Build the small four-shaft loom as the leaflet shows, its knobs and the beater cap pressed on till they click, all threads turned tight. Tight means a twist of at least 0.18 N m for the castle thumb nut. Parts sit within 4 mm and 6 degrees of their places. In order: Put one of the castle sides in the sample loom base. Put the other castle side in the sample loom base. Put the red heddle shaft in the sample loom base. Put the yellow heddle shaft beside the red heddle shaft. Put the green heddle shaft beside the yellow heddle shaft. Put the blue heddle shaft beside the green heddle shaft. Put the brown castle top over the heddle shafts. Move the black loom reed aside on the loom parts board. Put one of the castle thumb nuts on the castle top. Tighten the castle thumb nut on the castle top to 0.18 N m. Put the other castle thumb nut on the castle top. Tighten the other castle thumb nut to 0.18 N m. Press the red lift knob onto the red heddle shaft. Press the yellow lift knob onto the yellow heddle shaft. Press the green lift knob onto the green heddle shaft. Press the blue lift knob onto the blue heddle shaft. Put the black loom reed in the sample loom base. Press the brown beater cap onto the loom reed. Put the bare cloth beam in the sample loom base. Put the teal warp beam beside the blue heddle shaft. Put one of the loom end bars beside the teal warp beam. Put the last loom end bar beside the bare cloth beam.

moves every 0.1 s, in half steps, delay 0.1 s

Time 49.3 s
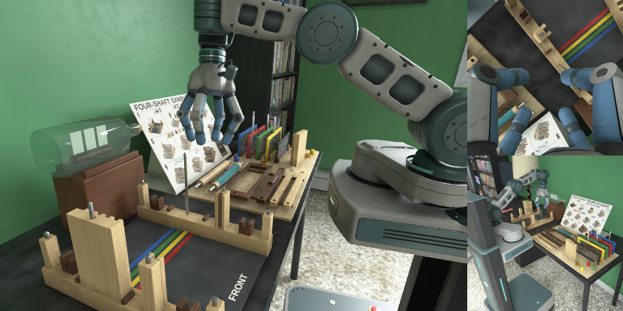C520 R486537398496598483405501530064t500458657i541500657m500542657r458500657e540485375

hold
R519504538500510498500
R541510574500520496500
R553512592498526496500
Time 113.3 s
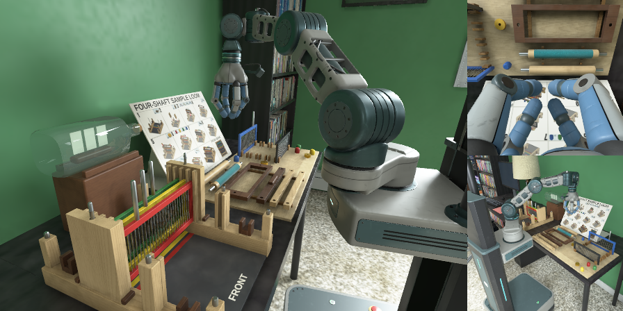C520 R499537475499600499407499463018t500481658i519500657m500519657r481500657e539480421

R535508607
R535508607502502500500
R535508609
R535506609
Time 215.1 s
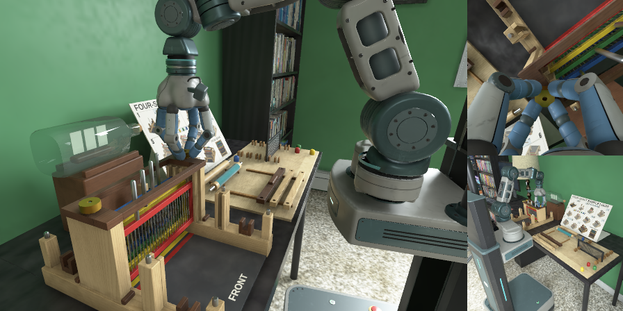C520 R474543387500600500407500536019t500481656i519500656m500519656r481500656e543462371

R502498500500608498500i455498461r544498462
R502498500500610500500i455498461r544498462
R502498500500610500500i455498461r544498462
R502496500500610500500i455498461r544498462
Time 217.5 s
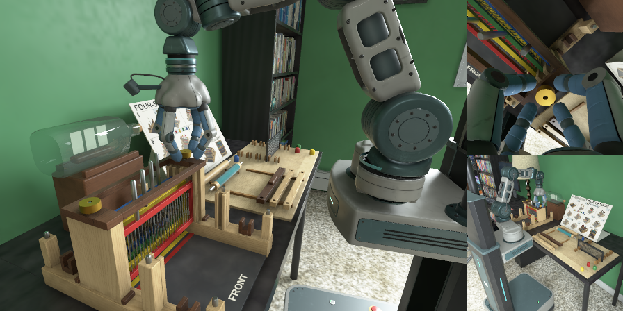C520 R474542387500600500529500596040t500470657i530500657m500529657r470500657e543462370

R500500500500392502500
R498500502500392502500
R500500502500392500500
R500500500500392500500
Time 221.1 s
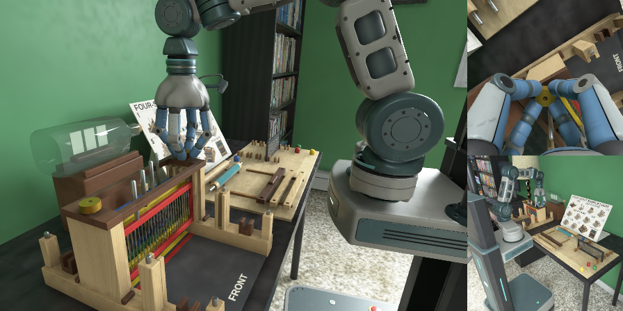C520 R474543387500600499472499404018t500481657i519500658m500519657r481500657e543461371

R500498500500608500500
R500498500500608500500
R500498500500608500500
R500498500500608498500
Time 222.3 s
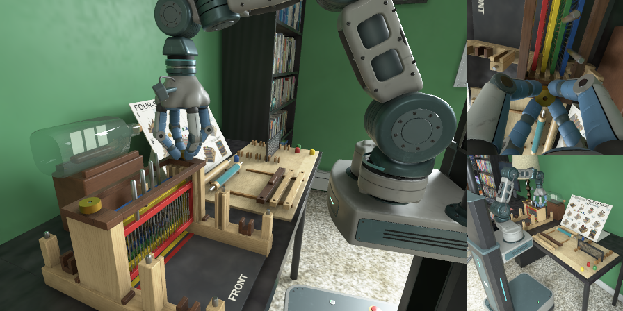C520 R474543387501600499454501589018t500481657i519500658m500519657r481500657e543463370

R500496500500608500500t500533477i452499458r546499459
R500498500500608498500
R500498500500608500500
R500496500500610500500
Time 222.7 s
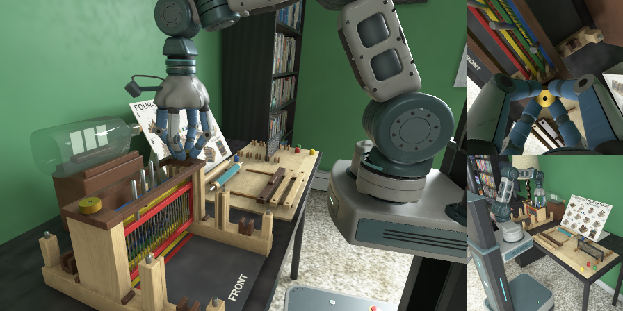C520 R474543387501600499531500595018t500481657i519500658m500519657r481500657e543462370

R500496500500610500500e502508498
R500498500500606500500t500527483i458499469m500461470r540499469
R500498500500584500500t500511495i482499491m500483491r517499491
R500498500500558500500t500499500i501500500m500501500r499500500
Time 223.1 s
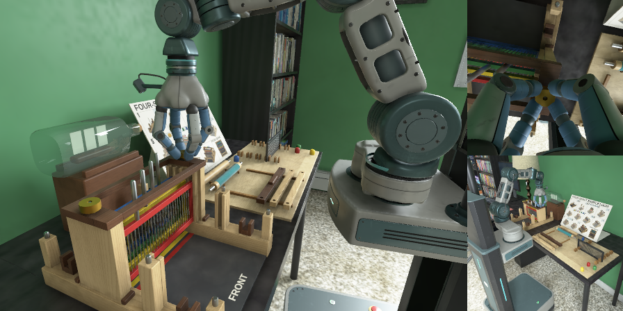C520 R474543387500600500588500547019t500481657i519500658m500519657r481500657e543463370

R500498500500530500500t500497500i503500500m500503500r497500500
Rt500496500i505500500m500504500r496500500
Rt500491500i510500499m500509500r491500500
Rm500509500r491500500
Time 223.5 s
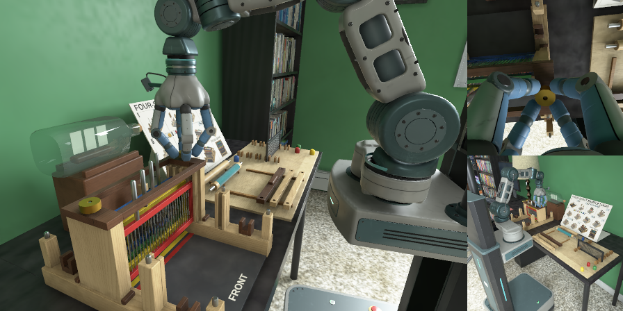C520 R474543387500600500596500529027t500477657i523500658m500523657r477500657e543463370

Ri506500499m500506500r494500500
Ri502500500m500502500r498500500
R500500500498480500500
R500500500498440500500
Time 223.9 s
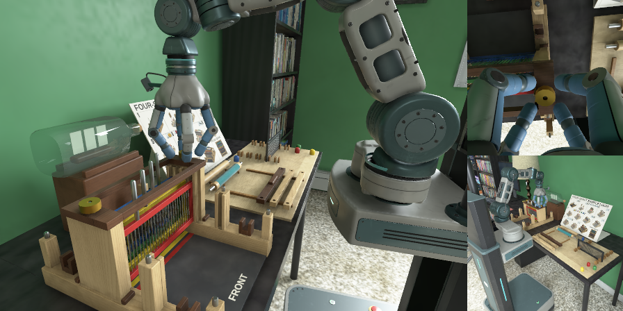C520 R474543387500600500595500531041t500470657i531500657m500530657r470500658e543463370

R500500502500406500500i499500500
R500500500500394500500
R502500500500392500500
R500500500500392500500e502502498
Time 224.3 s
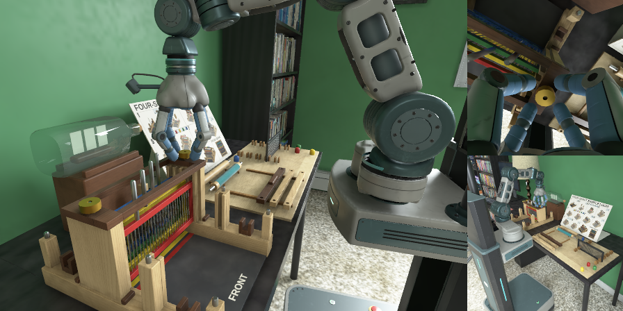C520 R474543387501600499556500583041t500470657i530500657m500530657r470500658e543463371

R500498500500392502500
R500500500500392502500
R500500502500392500500
R500500500500392500500
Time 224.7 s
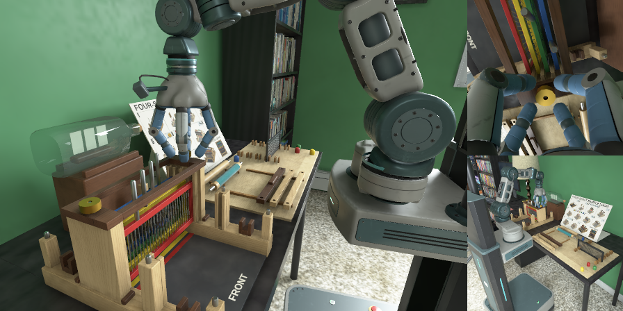C520 R474543387500600500480500598041t500470657i530500657m500530657r470500658e543462370

R500500500500392500500e498502500
R500500500500392500500
R500500500500392500500
R500498502500392500500
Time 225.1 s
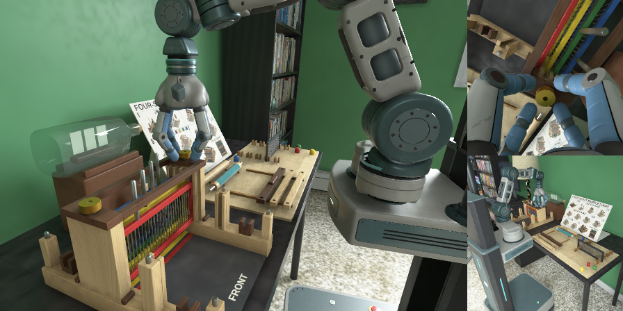C520 R474543387500600500416500554041t500470657i530500657m500530657r470500658e543462370

R500500500500392500500e500504498
R500500500500392500500
R500500500500392500500
R498500502500392500500
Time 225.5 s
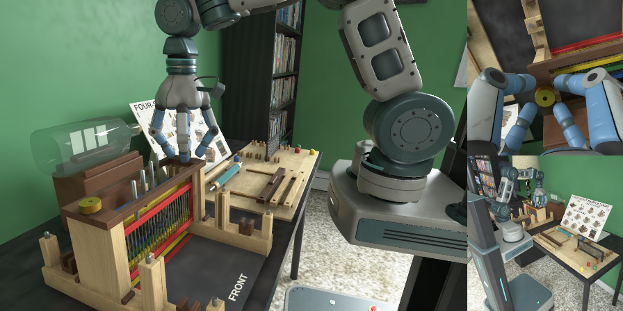C520 R474542387500600499402500478041t500470657i530500657m500530657r470500658e543462370

R500500500500392500500
R502500498500392500500
R500500500500392500500
R500500502498392500500e502506500
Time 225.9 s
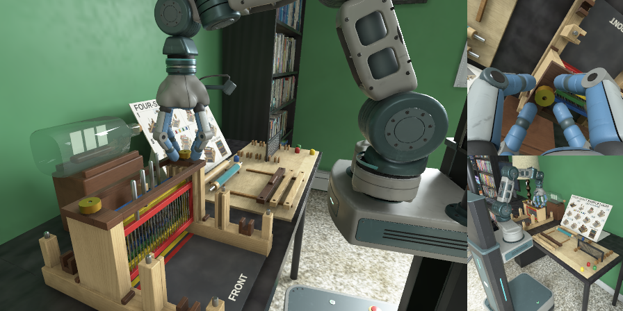C520 R474543387501600500447500415041t500470657i530500657m500530657r470500658e542461371

R500500500498392500500
R502498500500392502500
R500500500500392502500
R500500500500392502500
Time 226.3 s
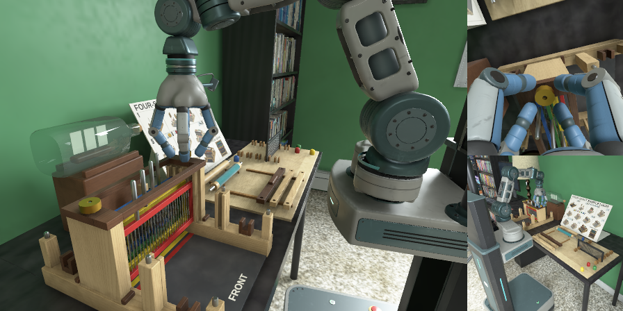C520 R474542387500600499524499403041t500470657i530500657m500530657r470500658e543462371

R500500500500404500500t500510500i490500500m500489500r511500500
R500500500500430500500t500512500i488500500m500488500r512500500
R500500500500456500500t500512500i488500500m500488500r512500500
Rt500502499i495500498m500495498r505500498
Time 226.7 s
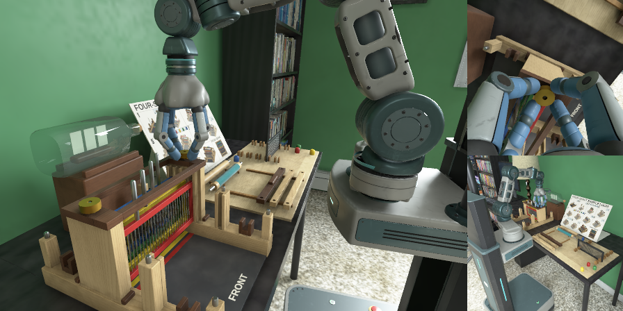C520 R474543387501600499575499434025t500478658i522500658m500522658r478500658e542461371

R500500500t500514491i478500486m500477486r523500486
R500500500500500500500t500526482i461500470m500461470r540500470
Rt500532477i454500460m500455460r546500460
R500496500500506502500t500530479i456500462m500456462
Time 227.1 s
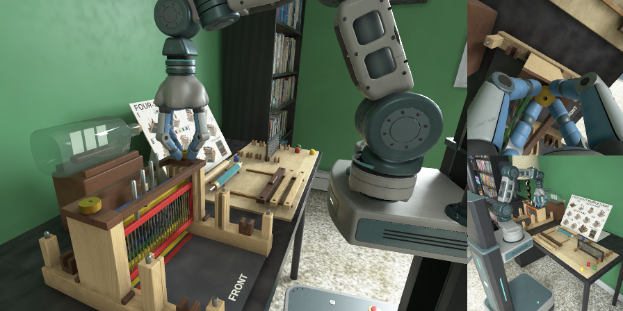C520 R474543387501600499579499438020t500480656i520500656m500519656r481500657e542461371

R500496500500540500500
R500496500500580500500r544500462
R500496500500602500500
R500496500502608500500
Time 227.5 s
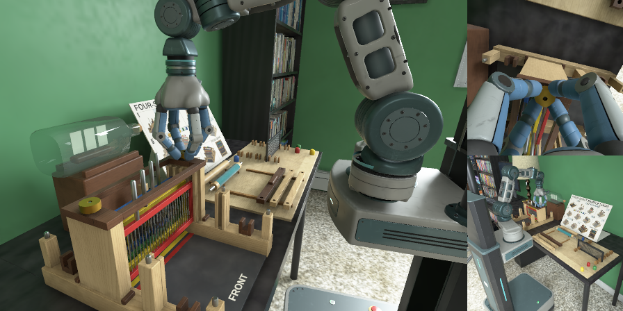C520 R474543387500600499550499413019t500481655i519500656m500519656r481500656e542461371

R500496500500610498500e504510496
R500496500500610500500
R500496500502608500500
R500496500500608498500
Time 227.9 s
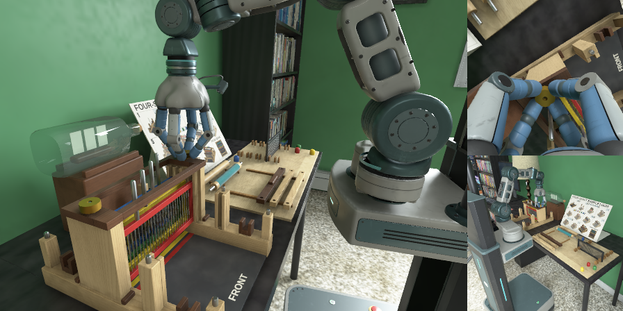C520 R474543387500600499472499404019t500481655i519500656m500519656r481500656e543462371

R500496500500608498500
R500496500500608500500
R502496500500608500500
R502496500500608498500
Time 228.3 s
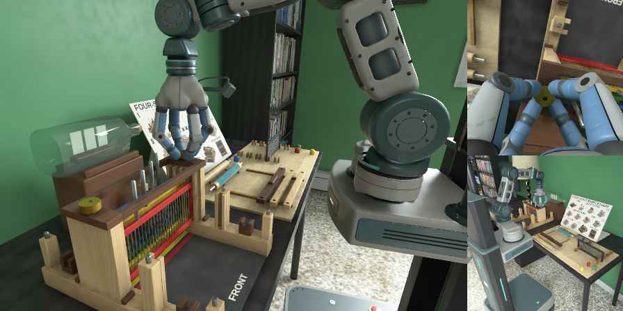C520 R474543387500600499412500452019t500481655i519500656m500519656r481500656e543462371

R500496500500608498500
R500496500500608498500
R500496500500608500500e502506498
R500496500500608500500
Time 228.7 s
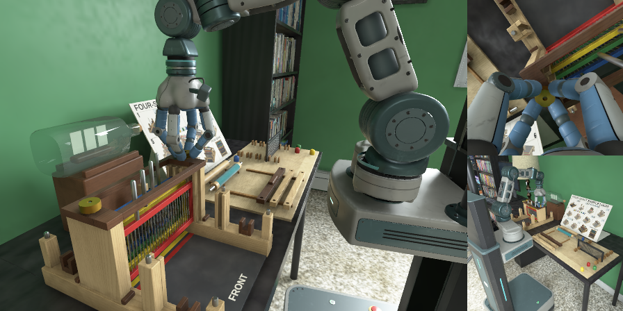C520 R474543387500600499404501529019t500481655i519500656m500519656r481500656e542462371

R502496500500608500500
R500496500500608498500
R500496500498608498500
R500496500498608500500
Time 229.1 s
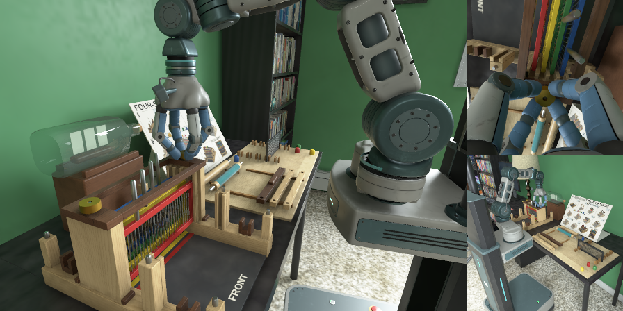C520 R474543387501600500454501589019t500481655i519500656m500519656r481500656e543462370

R500496500500608500500
R500496500500608500500e502508498
R500496500500608500500
R500496500500610500500
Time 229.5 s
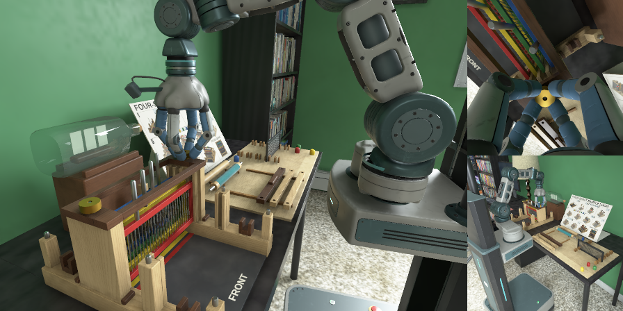C520 R474543387501600499531500595019t500481655i519500656m500519656r481500656e543463370

R500496500500610500500
R500496500500606500500t500524485i463500472m500463472r538500471
R500496500500584500500t500510495i484500491m500484491r516500491
R500496500500558500500t500499500i501500500m500501500r499500500
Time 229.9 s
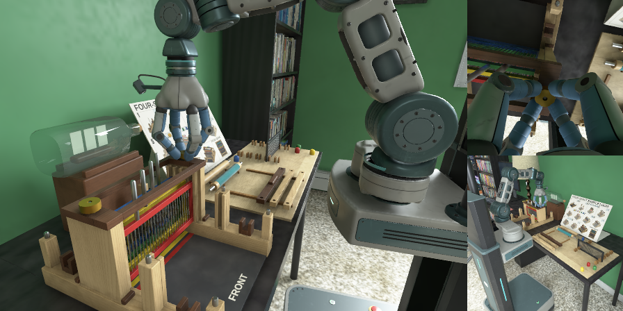C520 R474543387501600499588500547019t500481656i519500656m500519656r481500656e542463370

R500496500500530500500t500497500i503500500m500503500r497500500
Rt500496500i504500500m500504500r496500500
Rt500492501i507500500m500508500r492500500
Ri507500500m500508500r492500500
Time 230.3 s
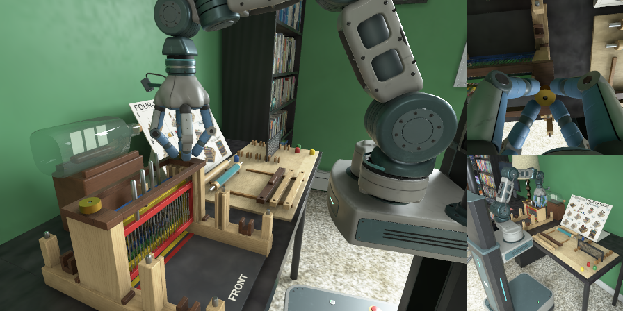C520 R474543387501600499596500529028t500476656i523500656m500523657r477500657e542463370

Ri505500501m500505501
Rr498500501
hold
R502500500
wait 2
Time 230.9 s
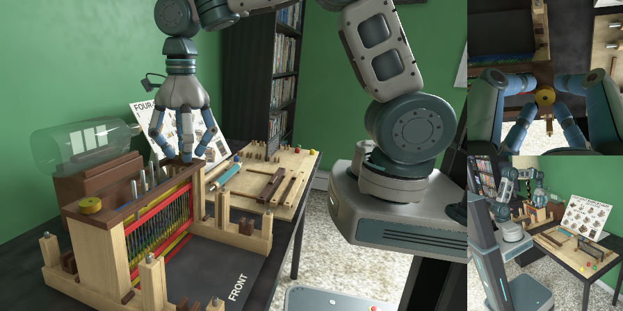C520 R474543387501600499596499529040t500470657i530500657m500530658r470500658e543463370

hold
R500500502500456500500
R500500502500412502500
R500500500498394502500e504506500
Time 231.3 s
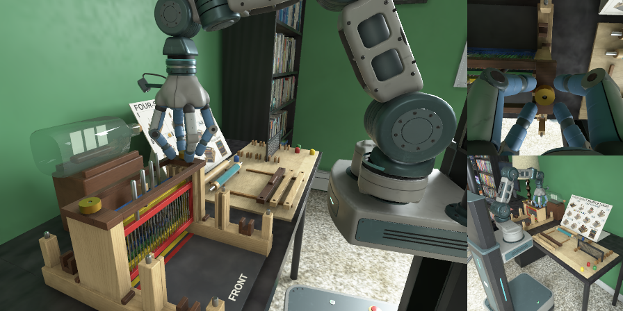C520 R474543387501600500587500549040t500470657i530500657m500530658r470500658e543463370

R500500498500392500500
R502500500500392500500
R500500502500392500500
R500500502500392500500
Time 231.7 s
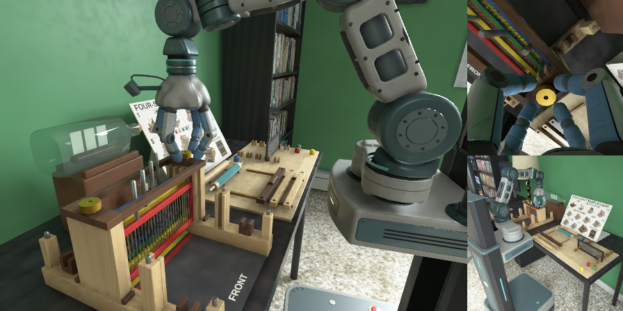C520 R475543387501600499527501596040t500470657i530500657m500530658r470500658e543463370

R500500498500392502500
R500500500500392500500
R500500502500392500500
R498500500498392500500
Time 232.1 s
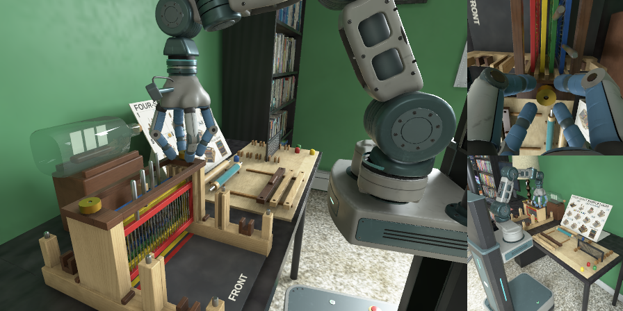C520 R475543387500600500450501587040t500470657i530500657m500530658r470500658e543462370

R500500500498392500500e500502502
R500498500500392500500
R500498500500392502500
R500500500500392502500
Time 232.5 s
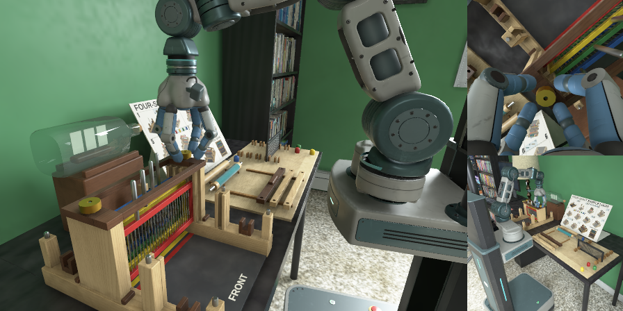C520 R475543387500600499403501525040t500470657i530500657m500530658r470500658e543462371

R500502500500392500500
R500500500500392500500e498502500
R500500502500392500500
R502498500500392500500
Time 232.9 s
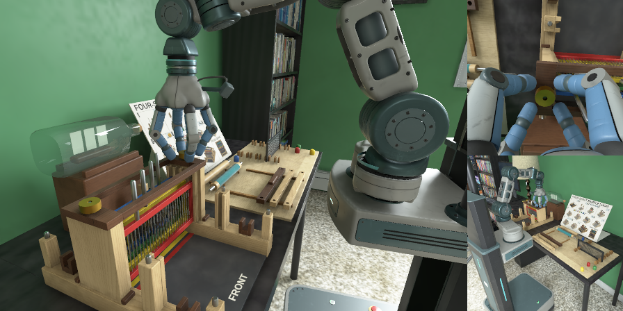C520 R474543387500600499414500448040t500470657i530500657m500530658r470500658e543462371

R500500500500394500500
R500500500500392502500e502502498
R500500500500392502500
R502500500500392502500
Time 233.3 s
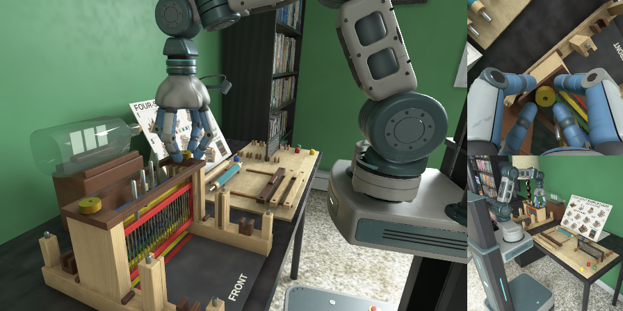C520 R475543387500600499477499403040t500470657i530500657m500530658r470500658e543462371

R498500500500392500500
R500500500500392500500
R500500500500396502500t500505501i494500500m500493500r507500500
R500500502500418502500t500511501i488500500m500487500r513500500
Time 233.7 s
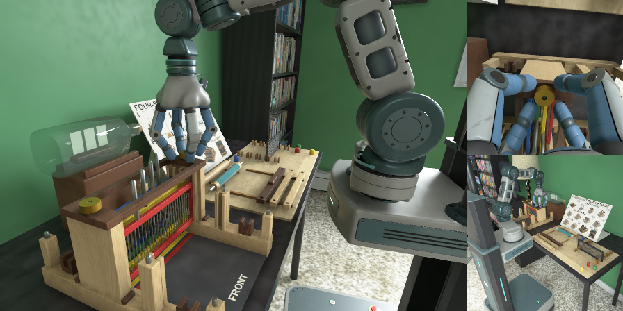C520 R475543387501600499553499415040t500471657i529500657m500530658r470500658e542461371

R500500500500446500500t500511500i488500500m500487499r513500499
R500498500500472500500t500504498i494500498m500493497r507500497
Rt500512492i481500489m500480488r522500487e500506498
R500500500t500523485i466500476m500465475r536500474
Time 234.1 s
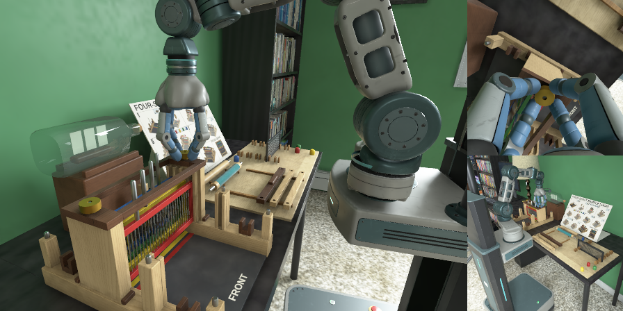C520 R474543387500600499579499439024t500478658i521500658m500521658r478500658e542460371

Rt500525484i464500473m500462472r540500471
Rt500525484i463500472m500461471r540500470
Rt500521488i468500478m500466477r535500476
hold
R500492500
hold
Rt500523486i464500474m500463473r538500472
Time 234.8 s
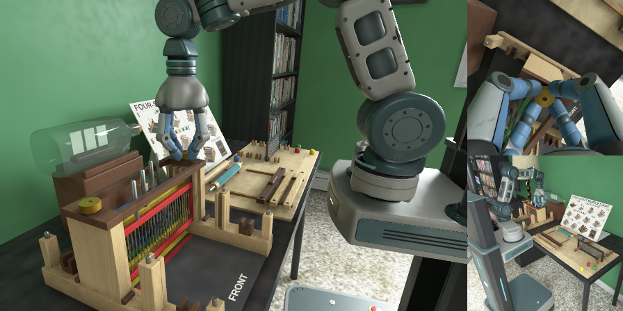C520 R474543387501600499579499438020t500480655i519500656m500519656r480500657e542461371

Rt500526484i460500469m500459468r542500467
Rt500529480i457500463m500455462r546500461
Rr546500460
R500492500500514500500
R502492500500552500500t500529481i457500463
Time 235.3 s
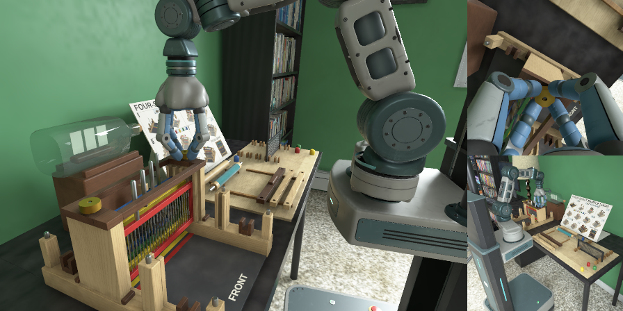C520 R474543387501600499578499437019t500481655i519500656m500519656r480500657e542461371

R502492500502588500500
R502492500502606500500
R500492500500608500500
R500492500500608500500
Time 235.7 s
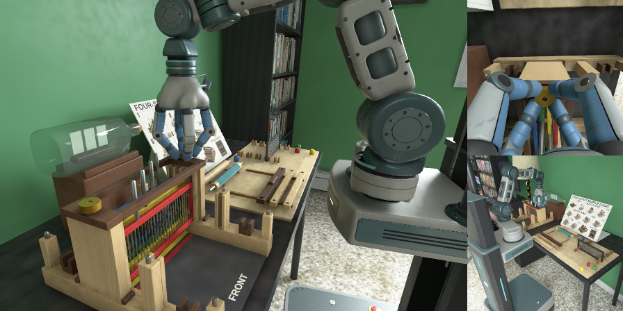C520 R474543387500600499525499403019t500481655i519500656m500519656r481500656e543461371

R500492500500608500500
R502492500500608500500e502504498
R502492500500608498500e504510496
R502492500500610498500e500506498
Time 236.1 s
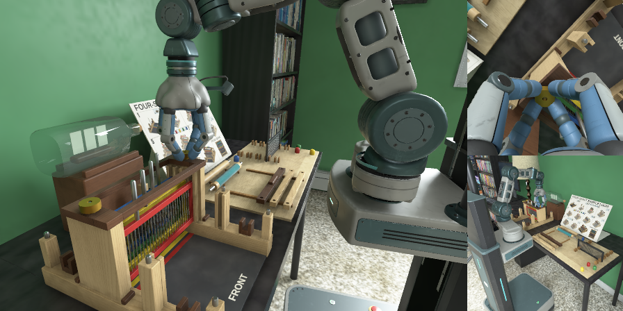C520 R474543387500600499449499414019t500481655i519500656m500519656r481500656e543461371

R502492500500610498500
R502492502500608500500
R502492502502608500500
R502492500500608498500
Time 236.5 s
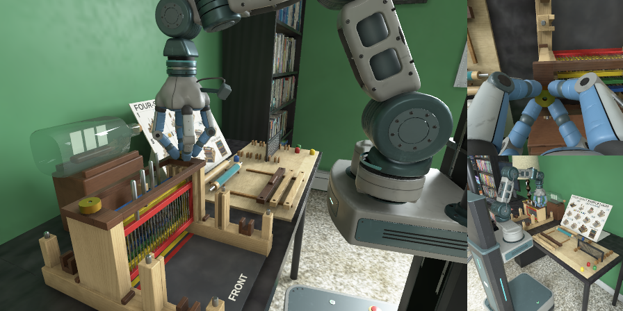C520 R474543387500600499403500476019t500481655i519500656m500519656r481500656e543462371

R502492500500608498500
R502492500500608498500
R502492500500608500500
R502492500500608500500e502506498
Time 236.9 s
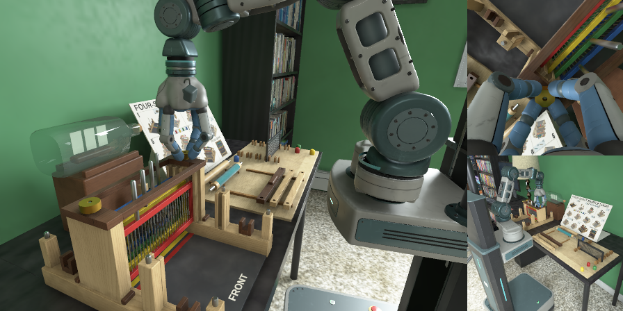C520 R474543387501600500415501553019t500481655i519500656m500519656r481500656e543462371

R502492500500608500500e502506498
R502492500500608500500t500528482i456500462m499455461e500502500
R502492500498608500500e502500502
R502492500498608500500e502500502
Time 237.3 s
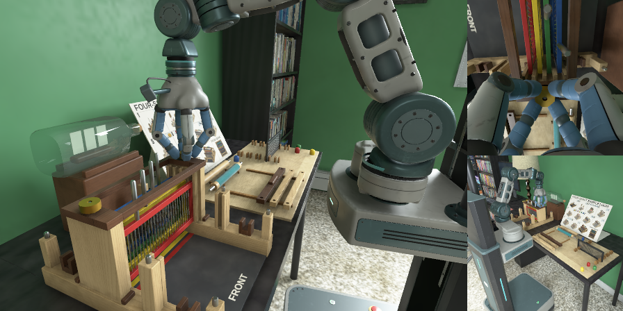C520 R474543387500600500478500598019t500481655i519500656m500519656r481500656e543463370

R502492500500608500500e502500500
R502492500500608500500e502500500
R502492500500608500500
R502492500500608500500
